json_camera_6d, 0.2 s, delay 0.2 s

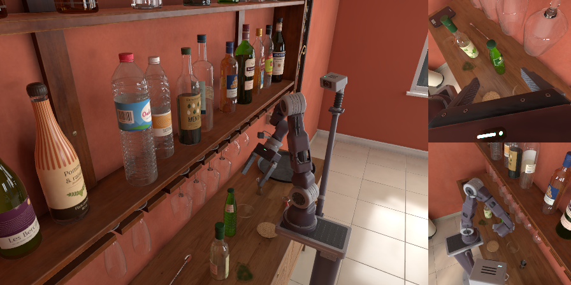R 164 150 1261, -52 85 6, -54 -38 75, 102. Camera 964, 0 -89 -45
{"arm": {"position": [0.164, 0.150, 1.261], "rotation": [-0.663, -0.360, -0.657, -0.537, -0.382, 0.752], "gripper": 0.102}}

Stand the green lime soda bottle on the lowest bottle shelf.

{"arm": {"position": [0.154, 0.195, 1.275], "rotation": [-0.449, -0.558, -0.698, -0.638, -0.348, 0.688], "gripper": 0.102}}
